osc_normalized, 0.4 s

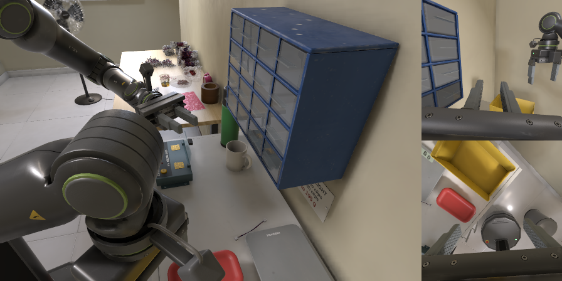R 598 69 1118, 0 0 -100, 0 -100 0, 110. L 459 339 1175, 94 -32 8, -31 -95 -8, 30. Camera 739 -18 1454, -42 70 -58, 85 52 1

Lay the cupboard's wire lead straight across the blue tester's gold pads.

[0.000, 0.001, 0.000, 0.000, 0.000, 0.000, -1.00, 0.242, 0.430, -0.214, -0.118, -0.003, 0.570, 0.46]
